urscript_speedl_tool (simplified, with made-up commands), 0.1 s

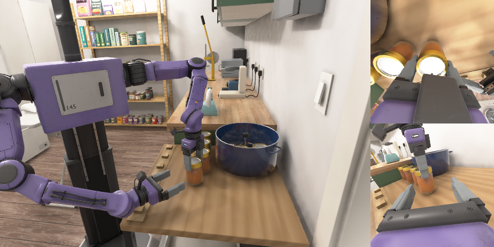R -66 497 686, 81 0 58, 58 0 -81, 92. L 13 490 788, 0 100 0, -61 0 -79, 71. Base. Camera 586, -2 36 93, 100 5 0

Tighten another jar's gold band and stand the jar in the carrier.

right: speedl(in_tool([0.000, 0.000, 0.000, 0.00, 0.00, 0.00]), a=5)
right: rq_move(5)
left: speedl(in_tool([0.008, 0.115, -0.228, 0.01, -0.04, -0.70]), a=5)
left: rq_move(87)
set_base([0.000, 0.000, 0.00])
